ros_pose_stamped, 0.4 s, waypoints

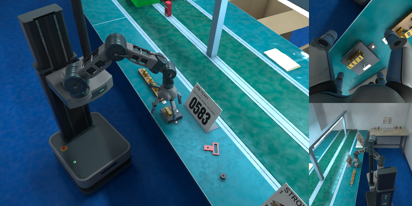R 483 316 813, 0 -1 -100, 26 97 -1, 156, tips 0 -87 158, 88 0 158, 0 88 158, -88 0 158. Base. Camera 1215 -433 1935, -51 46 -72, 66 75 0
pose: {position: {x: 0.4834, y: 0.3162, z: 0.8126}, orientation: {x: 0.130, y: 0.991, z: -0.005, w: 0.002}}
gripper: {position: 0.1561}
thumb: {thumb_x: 0.0000, thumb_y: -0.0872, thumb_z: 0.1579}
index: {index_x: 0.0881, index_y: 0.0000, index_z: 0.1580}
middle: {middle_x: 0.0000, middle_y: 0.0879, middle_z: 0.1580}
ring: {ring_x: -0.0878, ring_y: 0.0000, ring_z: 0.1578}
base: {forward: 0.0000, left: 0.0000, turn_left: 0.000}

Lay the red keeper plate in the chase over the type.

pose: {position: {x: 0.4836, y: 0.3160, z: 0.8468}, orientation: {x: 0.141, y: 0.986, z: 0.063, w: 0.067}}
gripper: {position: 0.1240}
thumb: {thumb_x: 0.0000, thumb_y: -0.0694, thumb_z: 0.1580}
index: {index_x: 0.0704, index_y: 0.0000, index_z: 0.1580}
middle: {middle_x: 0.0000, middle_y: 0.0713, middle_z: 0.1580}
ring: {ring_x: -0.0695, ring_y: 0.0000, ring_z: 0.1579}
base: {forward: 0.0001, left: 0.0000, turn_left: -0.001}
